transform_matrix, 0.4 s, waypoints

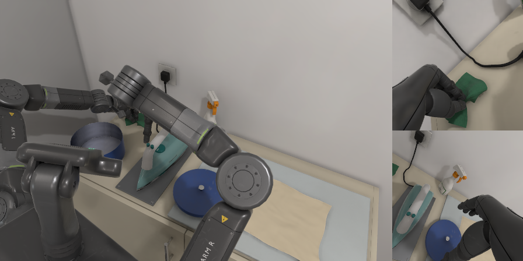R 430 81 298, 0 0 -100, 100 0 0, 96, tips 15 -12 123, 21 106 124, 4 106 125, -13 107 122, -28 104 102. L 635 424 15, 22 -1 -97, -97 7 -22, 0, tips 14 -37 126, 21 -49 125, 4 -48 126, -13 -47 121, -28 -49 109. Camera -12 -327 836, 62 41 -68, 58 -81 4
right matrix: 0.001 1.000 -0.002 0.430 1.000 -0.001 -0.002 0.081 -0.002 -0.002 -1.000 0.298; gripper: 0.096; thumb: 0.015 -0.012 0.123; index: 0.021 0.106 0.124; middle: 0.004 0.106 0.125; ring: -0.013 0.107 0.122; little: -0.028 0.104 0.102
left matrix: -0.070 -0.972 0.223 0.635 -0.998 0.070 -0.008 0.424 -0.008 -0.223 -0.975 0.015; gripper: 0.000; thumb: 0.014 -0.037 0.126; index: 0.021 -0.049 0.125; middle: 0.004 -0.048 0.126; ring: -0.013 -0.047 0.121; little: -0.028 -0.049 0.109

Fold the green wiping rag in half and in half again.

right matrix: 0.001 1.000 -0.002 0.429 1.000 -0.001 -0.002 0.082 -0.002 -0.002 -1.000 0.298
left matrix: -0.071 -0.997 0.032 0.628 -0.997 0.071 0.002 0.423 -0.005 -0.032 -0.999 0.007; thumb: 0.016 -0.048 0.123; index: 0.021 -0.045 0.124; middle: 0.005 -0.046 0.124; ring: -0.013 -0.048 0.121; little: -0.028 -0.050 0.109
